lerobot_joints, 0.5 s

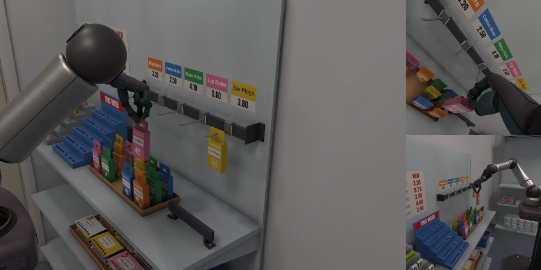R joints 36 48 95 107 -91 83 70, 511 137 282, 4 -26 -96, 100 1 4, 0, tips 14 40 124, 23 52 126, 6 54 125, -10 41 57, -21 40 52. Torso joints 679. Base. Camera -1 -759 642, 60 71 -37, 77 -64 1
{"j1.pos": 35.8, "j2.pos": 48.2, "j3.pos": 95.2, "j4.pos": 107.1, "j5.pos": -90.5, "j6.pos": 83.0, "j7.pos": 70.5, "grip.pos": 0, "thumb_x.pos": 14.4, "thumb_y.pos": 40.0, "thumb_z.pos": 123.8, "index_x.pos": 23.5, "index_y.pos": 52.0, "index_z.pos": 125.6, "middle_x.pos": 6.3, "middle_y.pos": 54.2, "middle_z.pos": 124.6, "ring_x.pos": -10.1, "ring_y.pos": 40.9, "ring_z.pos": 57.0, "little_x.pos": -21.3, "little_y.pos": 40.0, "little_z.pos": 52.0, "t1.pos": 679.4, "forward.pos": 0.0, "left.pos": 0.0, "turn_left.pos": 0.0}

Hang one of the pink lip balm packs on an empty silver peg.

{"j1.pos": 49.7, "j2.pos": 51.6, "j3.pos": 99.0, "j4.pos": 105.3, "j5.pos": -91.7, "j6.pos": 78.6, "j7.pos": 58.0, "grip.pos": 0, "thumb_x.pos": 15.9, "thumb_y.pos": 50.5, "thumb_z.pos": 119.9, "index_x.pos": 22.0, "index_y.pos": 46.1, "index_z.pos": 123.5, "middle_x.pos": 5.5, "middle_y.pos": 49.8, "middle_z.pos": 122.3, "ring_x.pos": -10.1, "ring_y.pos": 42.9, "ring_z.pos": 56.0, "little_x.pos": -21.3, "little_y.pos": 41.0, "little_z.pos": 50.9, "t1.pos": 680.3, "forward.pos": 0.0, "left.pos": 0.0, "turn_left.pos": 0.0}
